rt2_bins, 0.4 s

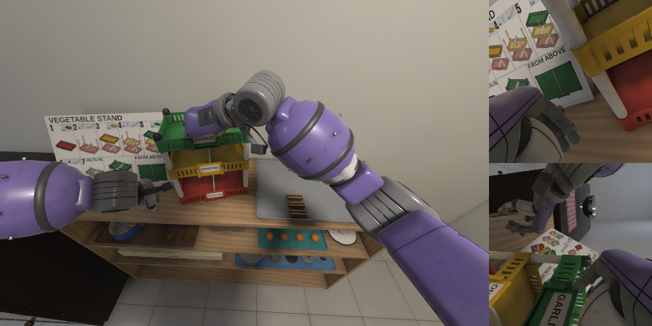R 472 191 302, 71 30 -64, -38 93 1, 46, tips 14 9 125, 15 95 127, 6 45 63, -11 43 56. L 350 345 97, 0 0 -100, -77 -64 0, 26, tips 15 -26 124, 23 -68 125, 6 -67 126, -10 -40 66. Base. Head 11 42. Camera 112 15 539, 73 14 -67, 19 -98 0

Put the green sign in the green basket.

0 128 128 129 128 128 128 125 127 116 129 128 138 127 128 128 128 128 128 128 128 128 128 128 128 128 185 128 128 128 128 128 128 128 128 128 128 128 128 128 128 128 128 128
